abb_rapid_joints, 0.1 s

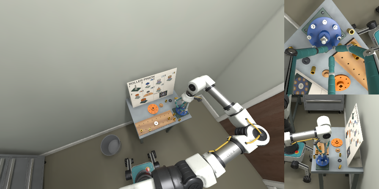R joints -39 102 56 99 -77 96 84, 476 -415 905, -4 6 -100, -42 90 8, 21, tips 0 -17 199, 15 8 200, -14 8 200. Torso joints 218. Base. Camera 194 -26 1724, 50 -12 -86, -24 -97 0
MoveAbsJ [-39.0,101.8,55.7,98.9,-77.5,96.0,83.8], vmax, fine, tool0;
g_MoveTo 20.5;
Set_thumb [0.0,-16.5,199.2];
Set_index [14.8,8.4,199.9];
Set_middle [-14.3,8.2,199.7];
Set_torso [217.8];
Set_base [0.0,0.0,0.0];

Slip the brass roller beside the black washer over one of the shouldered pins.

MoveAbsJ [-42.0,104.2,56.5,90.7,-72.5,96.2,88.5], vmax, fine, tool0;
g_MoveTo 21.0;
Set_thumb [0.0,-16.3,199.2];
Set_index [15.0,8.7,199.9];
Set_middle [-14.5,8.5,199.7];
